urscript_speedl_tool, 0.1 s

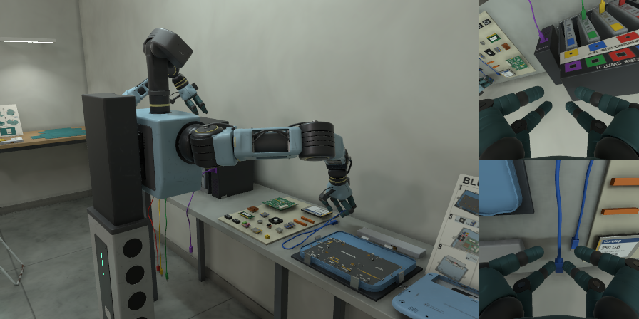R 351 504 1237, 16 96 24, -62 -9 78, 36, tips 19 -26 111, 19 26 111, -19 12 130, -19 -12 130. L -171 188 1623, 50 85 17, -32 0 95, 37, tips 19 26 111, 19 -26 111, -19 -19 131, -19 18 131. Base. Camera 1324, 0 24 97, 100 1 0

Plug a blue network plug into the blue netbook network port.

speedl(in_tool([-0.055, 0.056, -0.238, -0.88, -0.46, -0.19]), a=5) # right
rq_move(172) # right
set_thumb([0.000, 0.000, 0.000]) # right
set_index([0.000, 0.000, 0.000]) # right
set_middle([0.000, 0.000, 0.000]) # right
set_ring([0.000, 0.000, 0.000]) # right
speedl(in_tool([-0.001, -0.005, -0.002, 0.00, 0.00, 0.00]), a=5) # left
rq_move(172) # left
set_thumb([0.000, 0.000, 0.000]) # left
set_index([0.000, 0.000, 0.000]) # left
set_middle([0.000, 0.000, 0.000]) # left
set_ring([0.000, 0.000, 0.000]) # left
set_base([0.000, 0.000, 0.00])
